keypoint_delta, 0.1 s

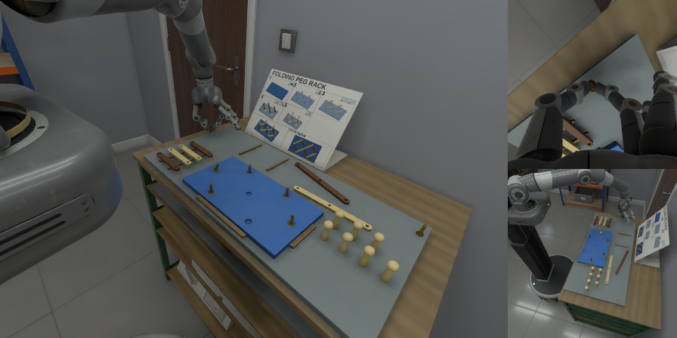R -152 427 946, 7 99 15, 99 -8 9, 3, tips 0 -15 175, 30 110 169, 0 12 177, -30 112 168. Base. Camera 493, 4 56 83, 100 -6 0

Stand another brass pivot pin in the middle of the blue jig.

R510479476505500500496501499t500507497i500492505m500489495r500493505 B500500500
